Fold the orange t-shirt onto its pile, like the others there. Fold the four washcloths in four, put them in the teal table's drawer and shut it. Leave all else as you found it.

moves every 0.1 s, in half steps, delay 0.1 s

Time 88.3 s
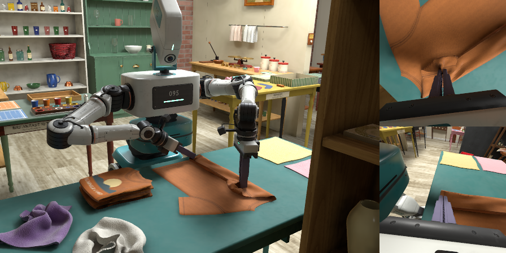C517 R506636597569555546555501417002e392594534 L549638531501600500486500599004e557564606

R506482505491500513500 L507472504502494501500
R513468509484500523500 L513446509502488501500
R520462510481500529500 L522438513500486500500
R522466511481500529500e618438469 L527444518500486500500
R524472514481500529500 L529452519500486500500
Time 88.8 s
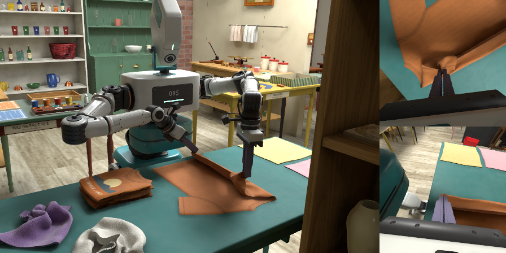C517 R509630599558571539555501417002e406588529 L553627533500600500478500598004e558559608

R525478517481500529500 L531462522500486500500
R527486518482500527500 L535474524500484500500
R531496519482500527500 L540486526500484500500
R540502524482500527500 L552494534500482500500e541484534
R548504530483500525500 L564498542500480500500e548484543
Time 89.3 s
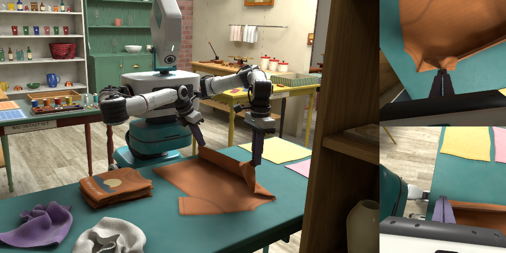C517 R517626604536590525555500417002e440571530 L563620540500600500464500593004e565554614

R549504531483500525500 L567502544500480500500e545488544
R544504528484500523500 L560502541500482500500
R525500517491500513500 L533496523500488500500
R503498504499500502500 L502494501
R477490484506500487500 L466490474503506499500
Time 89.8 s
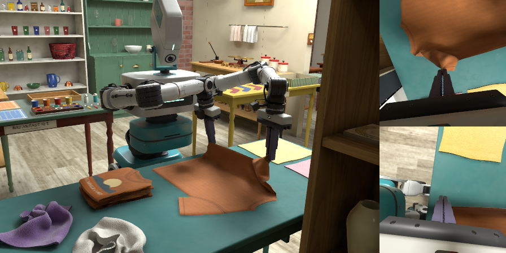C517 R527627610518597512555500417002e466562544 L576619550500600499451500587004e575551625

R463484475512500479500 L444486459501516498500
R461488474517500475500 L442490458500518500500
R468496480519500476500 L456500467500518500500
R474506485519500474500 L467516477500516500500
R478514487518500473500 L471530481498516499500
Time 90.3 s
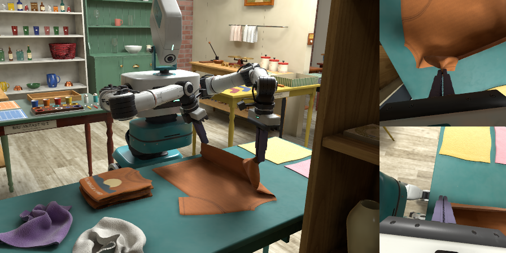C517 R518625604538589525555500416002e446568532 L564618540500600501464499593004e566552616

R478522489519500471500 L475540483497518501500
R480524490519498471500 L477544484499518502500
R483526489519498471500 L478546487500516500500
R485530490519500471500 L481548489500514500500
R486534493520500472500 L482554491500516500500
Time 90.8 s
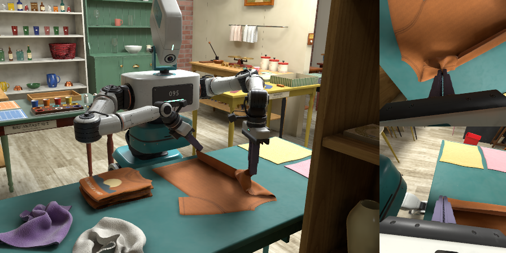C517 R513631601559570540555500417002e417586527 L557629536500600500478500598004e563558611

R487534494518500473500 L485554490500514500500
R494522495511502483500 L491536496500508500500
hold
L500500500
hold
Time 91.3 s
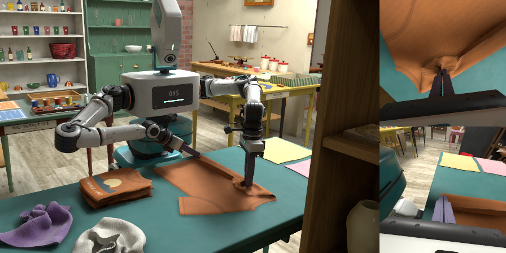C517 R511636600569555546555501416002e399596532 L555638535500600500486500599004e562564609

hold
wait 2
R495504496 L499506497
R492506494 L497512496
R489506495 L496512498
R491506496 L498508499
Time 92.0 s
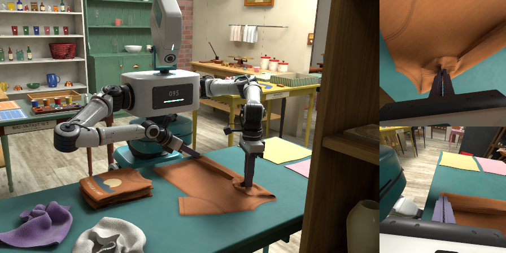C517 R510637599569556546555500416002e398596533 L554639534500600500486500599004e561564608

hold
L498506499500502500500
hold
hold
hold
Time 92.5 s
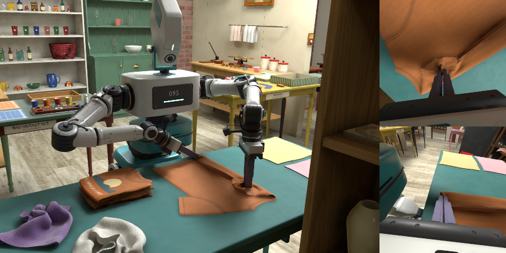C517 R509638599569556546555501416002e396596533 L554640534500600500487500599004e561564608

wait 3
R499500497500500500520 L500506500500500500540
R499500493 L500506500500500500540
R494502486 L500506500500500500540
R486502482 L499504502500500500539
R479500479
R475498479e463476511 L500502500
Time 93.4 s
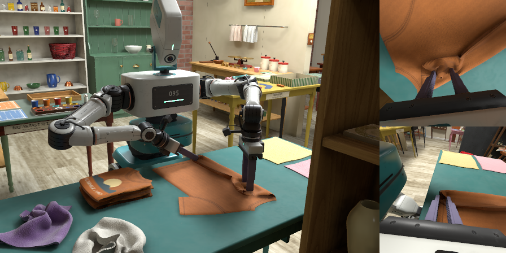C517 R507638596569556546555501416022e393594534 L554640534500600500487500599050e561565608

R471494477 L498494499
R468488473499498502500 L496482498
R467472468493494510500 L491458496500508500500
R463456466487492518500 L486438493500516500500
R464444465483490525500 L478426491500522500500
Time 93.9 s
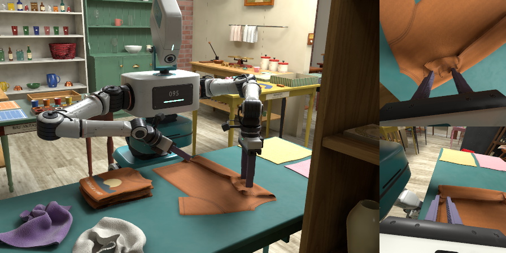C517 R499633588566560545557500418022e383587538 L552634533500600500491500600056e560563608

R464438460482486527500 L470424488500526500500
R463434457481484526500 L467430486500528500500
R465438458481484524500 L465442485500528500500
R477460473488488516500 L478468489500518500500
L493490496
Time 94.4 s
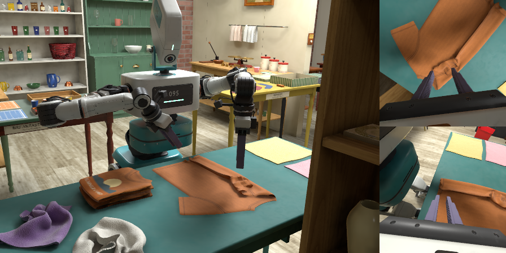C517 R489617577545580540567500425022e386576535 L544616530500600500515500599056e551556605

L500500500500502500500
hold
hold
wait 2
Le502512496
Le505522494
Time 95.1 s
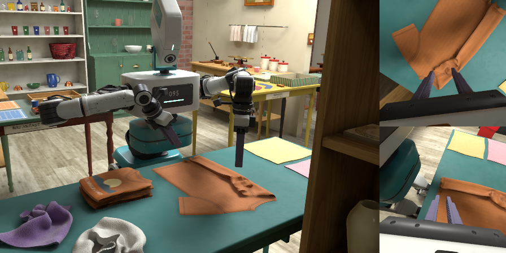C517 R489616577543581540568500426022e387575535 L544615530500600500516500599056e549556604

Le507522495
Le505520494
R496500498499500502504 L501502503500498500470e507522495
R481500480496496505500 L506500516500486500500e530514508
R464498456490490506500 L508500533500472500500
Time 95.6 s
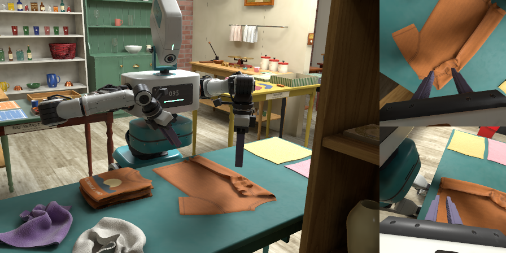C517 R489616577543581540568501426022e387575535 L544616530500600500516500599056e551562603

R457496446489486508500 L508500542500464500500
R458498444491486509500 L505500545502464501500
R461500443491486509500 L500500545502464501500
R465500445488486510500e497492501 L497500543502464501500
R471500446488486510500e505486498 L493500541502464501500
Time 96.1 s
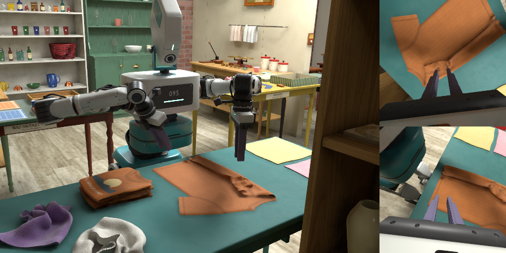C517 R479616563533587537576499434026e383574537 L546615540501600499485501599026e565562612

R475500446488486510500e509488495 L489502541502464501500
R479500447488488510500e515496492 L485502539502464501500
R483500449488488510500 L482498538502464501500
R488502452489486508500 L477500538502464501500
R494502453489486508500 L473500536500464500500
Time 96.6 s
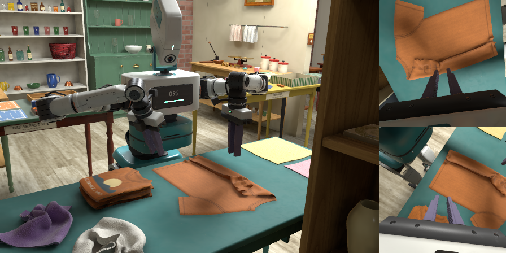C517 R472616548522592531583499445026e386572536 L542615551500600500453500588026e573562618

R500504451490488506500 L467500535500464500500
R503504448491488505500 L460502536502464501500
R505504445491486505500 L455502538502464501500
R510504443489486504500 L452502539502464501500
R515506443489486504500 L448504539499464502500
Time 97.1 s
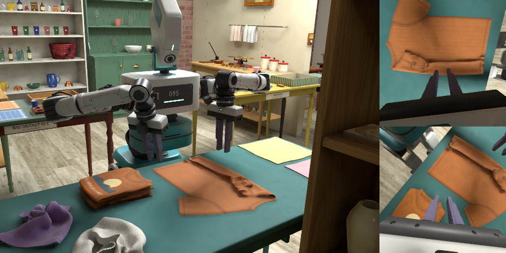C517 R473616534513596526590500456026e393572532 L532616561501600500426500567026e575561621

R517506442489488504500 L444504537499464502500
R519506443489488504500 L444504537502464501500
R520506445489486504500e538490490 L443506534502464501500
R522506451491486505500e539486493 L443506530502464501500
R522506455489488504500e539490493 L445506526500464500500
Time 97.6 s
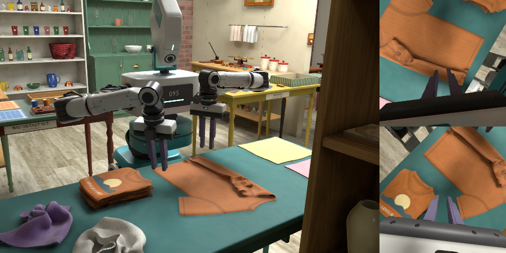C517 R478618519507598519595499468026e404570529 L517617571500600500408500539026e573559619

R524508460489486504500 L445506522500464500500
R527508464490486502500 L445506517500464500500
R530510470490486502500 L441510511501464503500
R531510473488486501500 L436510504501464503500
R534512476489484499500 L430510497500464500500
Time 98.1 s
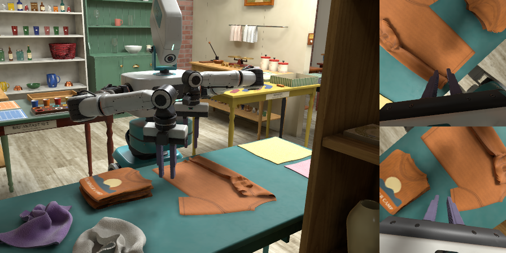C517 R485620508502599511598500481026e415569528 L502619576500600500400500505026e566556614

R534516476491484500500 L427512493500464500500
R532518480490486502500 L429516490499464502500
R530518484490486502500 L434518490499464502500
R528520485493484501500 L439520488500466500500
R524524487494484499500 L444526488500466500500
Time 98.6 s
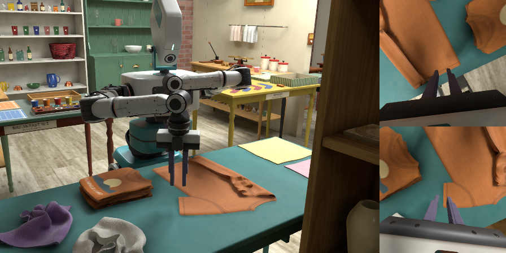C517 R494624503500600503600500495026e424569527 L483623574500600501404500471026e551555605

R520530490496486498500 L449534486497464501500
R517532493498486499500 L454540484497466501500
R512522495 L471528490500478500500e475520488
R505508498500496500500 L490510497
hold
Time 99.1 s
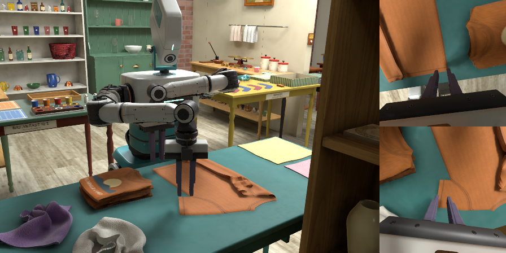C517 R499631500500600500600500508026e429572528 L470631570500600501417501445026e538558600

R499500502 L500500500
hold
R500502500 L500502500
R500510500500502500500 L500512500
R498522499 L499522502
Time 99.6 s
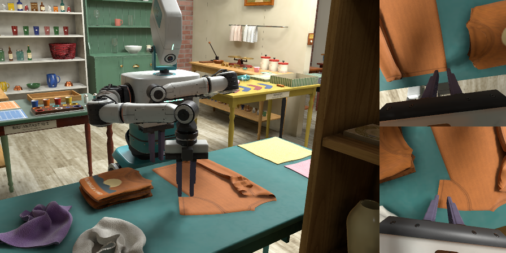C517 R499631500500600500600500508026e429572528 L470631570500600500417500445026e539558600

R498530499 L499528502
R498532499500502500500 L499530502
R501528498 L501528503
R500524500 L501524503
R500518500 L499518502
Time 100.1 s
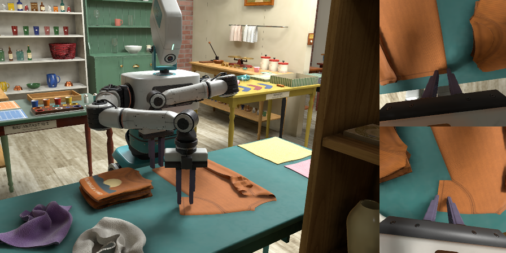C517 R499639500500600500600500506026e429575527 L470639570500600500417500445026e539561599

R498512499 L499514502
R500508500 L500508500
R500506500 L500506500
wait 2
R503506499500500500493 L504506502500500500493
R507506499 L508506506
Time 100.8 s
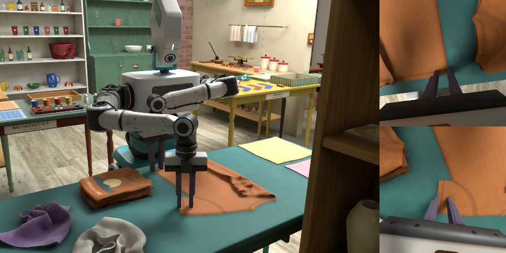C517 R499641500500600500600500506026e429577527 L470641571500600500417500445026e538563599

R511506501 L510506507500500500493
R511506501 L509506504499500502493
R509506500 L509506504
R504506500500500500493 L505506503500500500495
hold
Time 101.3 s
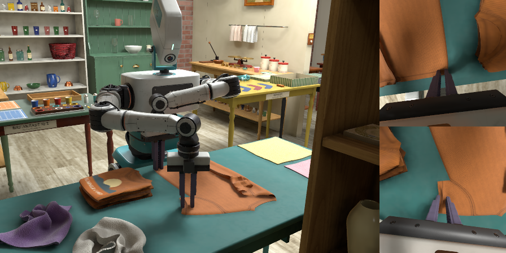C517 R501641500500600500600500506019e431577528 L471641572499600500417499445012e541562600

R500506500500500500495 L502506501501500498497
hold
R500506500502500501497
hold
hold
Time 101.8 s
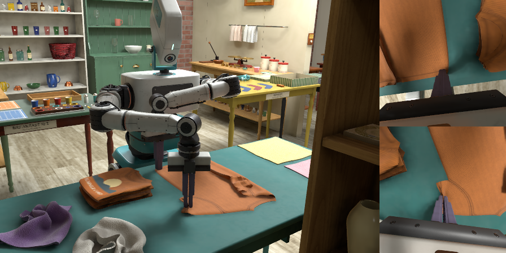C517 R501641500500600500600500506004e431577528 L472641572500600500417500445000e541562600

L503494499
L503482499
L502476496
L500478496
L498486495
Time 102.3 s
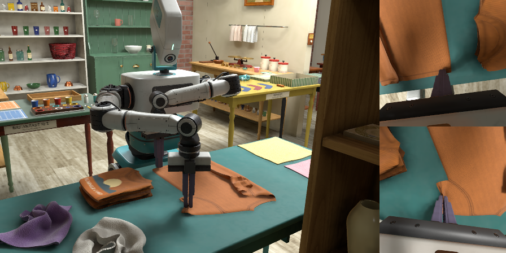C517 R501641500500600500600500506004e431577528 L472638572500600500417500445000e541561600

L501494494
L502498496
hold
hold
hold
L501500498500500500536
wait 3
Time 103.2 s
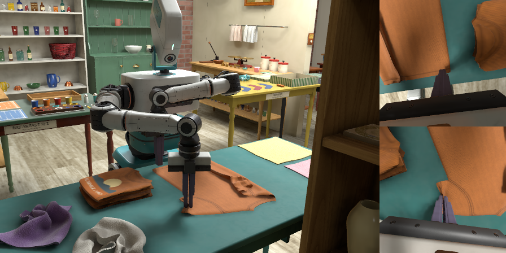C517 R501641500500600500600500506004e431577528 L472636571500600500417500445000e541560600

hold
hold
hold
hold
hold
L498512499
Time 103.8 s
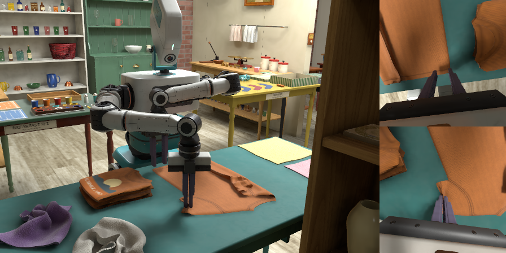C517 R501641500500600500600500506004e431577528 L472636571500600500417500445036e541560600

L498524499
L498526499
L500520500
L500516500
L500510500
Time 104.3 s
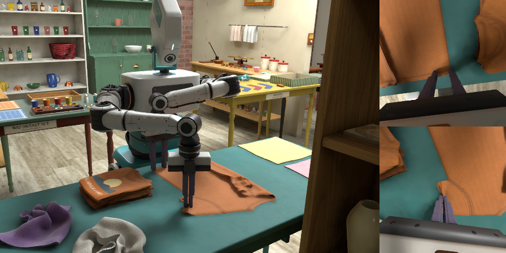C517 R501641500500600500600500506004e431577528 L472641571500600500417500445036e540562600

hold
hold
L505506503502500501493
L509506504
L513506506500500500493
L512506508500500500493
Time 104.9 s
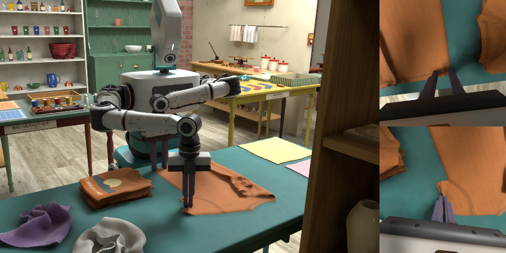C517 R501641500500600500600500506004e431577528 L473641571500600501417500445029e541562600

L511506505500500500500
L507508504500500500493
L505506503
L504506502500500500494
hold
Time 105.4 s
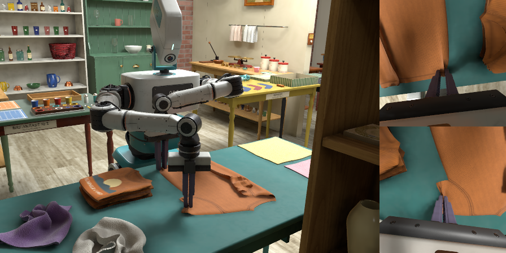C517 R501641500500600500600500506004e431577528 L475641573500600500417500444015e543562600

L500508500500500500497
hold
L500506500500500500497
hold
R502504501
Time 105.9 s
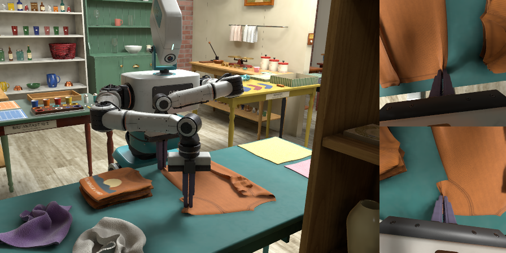C517 R501641500500600500600500506004e431577528 L475641573500600500417500444004e544562601

R506486505499494502500 L502500501497500505500
R513466509496486503500 L504492502493500510500
R519456511496484505500 L505488503491500513500
R520458514495484506500 L505488504491500513500
R522462513495484506500 L505490504493500514500
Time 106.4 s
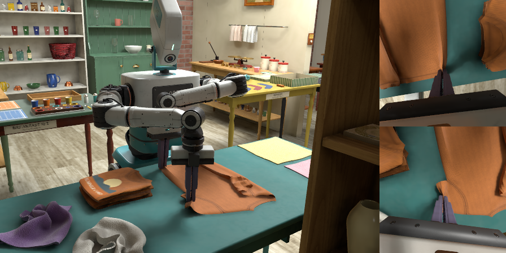C517 R503635502498600498599502514004e434574528 L475640573494600495417492444004e549562603

R522464513496484505500 L505490504493500514500
R523466516496484505500 L505490503491500513500
R527470518494482504500 L505492503492500512500
R529472519494482504500 L507494504492500512500
R531474519494484504500 L506494505493500514500
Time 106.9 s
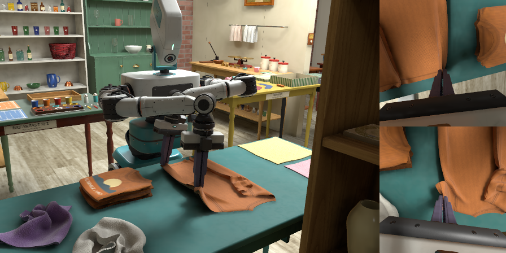C517 R510626506494600492595508529004e441568530 L477637574482598488419478445004e559562608

R532478520494484504500 L508494506493500514500
R532480520494484504500 L508494506491502513500
R532486520494484504500 L507494504491500513500
R534488521494484504500 L506496505491500513500
R534492521494484504500 L508498506491500513500
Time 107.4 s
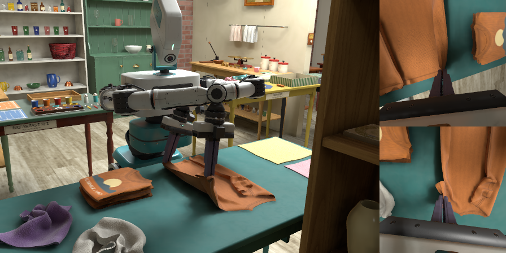C517 R518620512493599485590513542004e450564534 L479635576470593480423464448004e570566614

R534496521495484502500 L508498506492500512500
R534500521493484501500 L507500504494500513500
R534504521493484501500 L506500505493500514500
R533508523495484502500 L509500504491500513500
R531512522495484502500 L508502506491500513500
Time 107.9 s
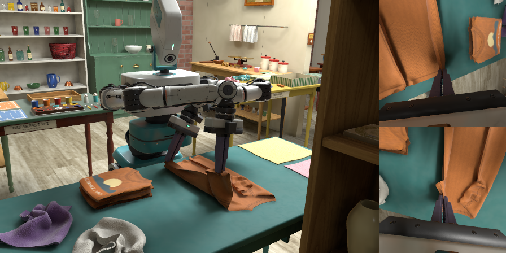C517 R528619518494597478582518554004e458563538 L481635577459587473428451451004e579571622

R531516519493484501500 L506502505491500513500
R531518519493484501500 L506502505491500513500
R529520519493484501500 L507504504491500513500
R529522519493484501500 L507506504491500513500
R527526518493484501500 L506504505492500512500
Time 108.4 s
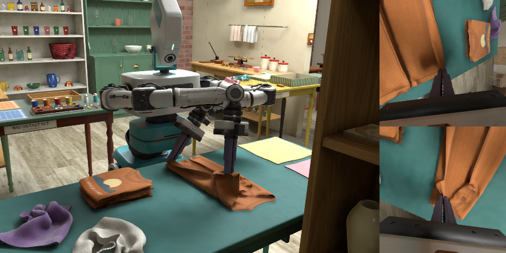C517 R536623524496596471573523565004e464564541 L483635578449579466435438456004e586578632

R525530517493484501500 L505504504492500512500
R522530513494484499500 L505506503491500513500
R521532512494484499500 L505506503493500514500
R517532511494484499500 L504506502493500514500
R515530510494486499500 L503504504491500513500
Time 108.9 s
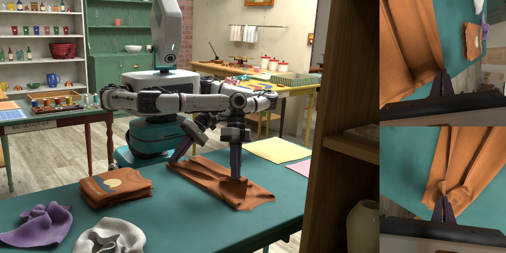C517 R542631528500594465563527573004e467567543 L484637580440569460442428461004e591585642

R508520506496490500500 L501502503
hold
hold
hold
R503500499506500496510 L502498501500500500510e504492502
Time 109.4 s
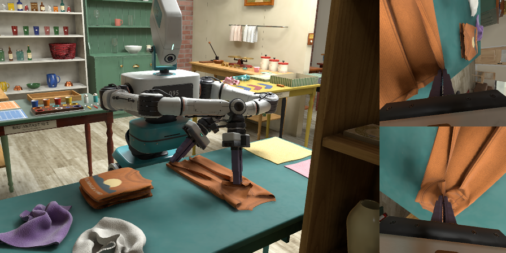C517 R544636529503592462557530577004e468569543 L485637580436564458447423464004e592589646

R503500499510498494500 L504496502e505490504
R504502500514500489500 L505494503e505490507
R509502504520502486500 L508492506
R514502507523504485500 L517488511502500496500
R524500510521506484500 L526480515504502493500
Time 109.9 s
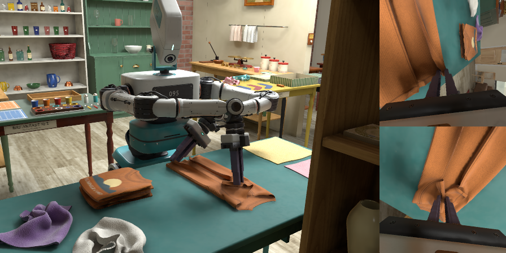C517 R545636530510596472559517579014e464571540 L486636581436564458447423464014e593586648

R530500512515508487500 L539468521507508490500
R531498513512510490500 L549460524510516485500
R530490512511512487500 L557452524509522482500
R525476508510514485500 L565450523508526484500
R513454502505516485500 L574450523508530484500
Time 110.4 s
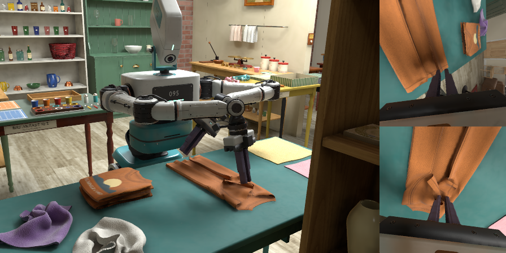C517 R553635533520597485566498575014e464574540 L497627586440574468435432466014e596575655

R499434493503516484500 L581452522509534482500
R476428477501518485500 L587458518507534481500
R457430465500520487500 L594464513504532482500
R442440458496520489500 L596470509506520478500
R440452459495520491500 L587476505505508476500
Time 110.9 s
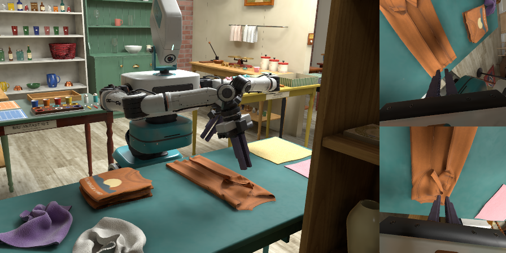C517 R550619529531594484577485563014e455568535 L519615592447584489418446483014e597569662

R461474474497512496500 L553488501504502482500
R487492491500504500500 L520498501
hold
hold
hold
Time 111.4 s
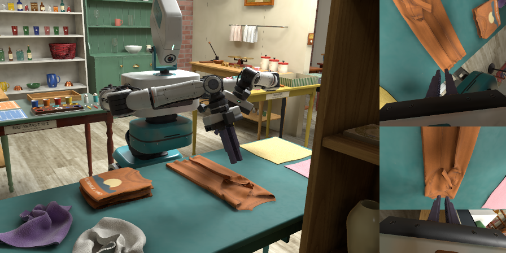C517 R541612523533592479582483555014e445565532 L531612593456590493412456485014e596566662

R486502497505514503524 L519502480495506496524e497492492
R472502493513528506500 L536502462491514491500
R467502490515532510500 L543500454490518488500
R470502492513532509500 L542502456490518488500
R472502493514534507500 L542502456490518488500
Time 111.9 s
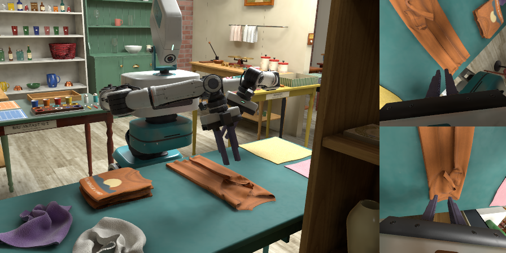C517 R537612522526595481590483540038e446564532 L538612587461592492408460495020e595565658

R474500489514534507500 L540502455490518488500
R476500490515532510500 L538502454490518488500
R479502492513532509500 L540502455490518488500
R483502494514532507500 L540502455490518488500
R486502493514532507500 L538502454489518490500
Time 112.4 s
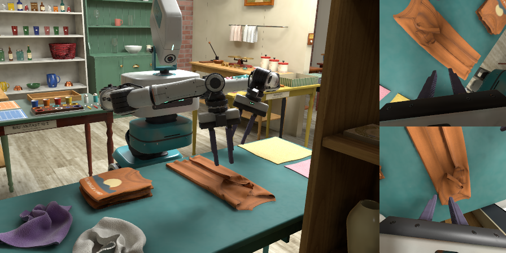C517 R530613519514598488599487508038e448563533 L549612575469595490406470514038e593565651

R489502495516532503500 L534502452488516492500
R494504495516532499500 L534502450487514494500
R497506492515532496500 L527504444487514494500
R501506489515532496500 L523506440487514496500e486498469
R503508488515534496500 L519508438488514497500
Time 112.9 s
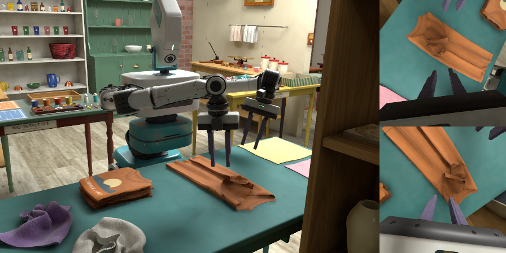C517 R527613517509600499597491476038e450564534 L558613561474595485407479531038e591566643

R504510487515534496500 L518508435488514497500
R507512486516532494500 L514512435487516496500
R510512485516532494500 L512512435487514496500
R512512484516532494500 L509514436487514496500
R512514484517532497500 L508514437487514496500
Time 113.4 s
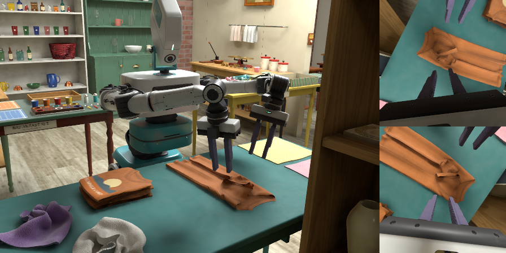C517 R529616514515598511584493446038e451567534 L563616544474594479412486546038e585567632

R512516484517532497500 L506516443487514496500
R514516485513532495500 L504516446487514496500
R519518485511532492500 L504518451490512497500
R523522485508534488500 L503522453492512498500
R526528484506534487500 L501528456492510498500
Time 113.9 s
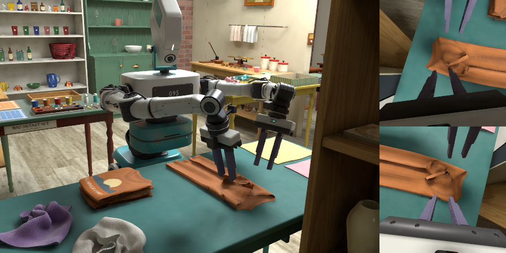C517 R533620510523595519564500423038e454571535 L565620529474592472419495559038e578570622

R528532483505534489500 L500532460492510498500
R532534485505534489500 L499536462492510498500
R532536485505532489500 L497536465494510499500
R520522490504520493500 L497524479
hold
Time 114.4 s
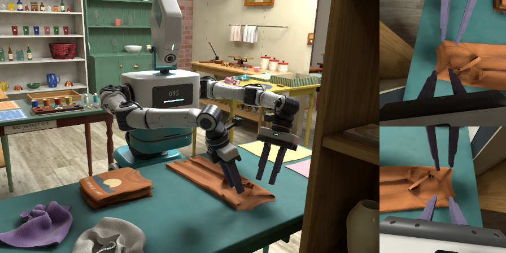C517 R541629506538591515536500407038e451578533 L565629518471591470426499567038e568575612

hold
R500500500500500500500
hold
R500502500
R497512501 L502510501
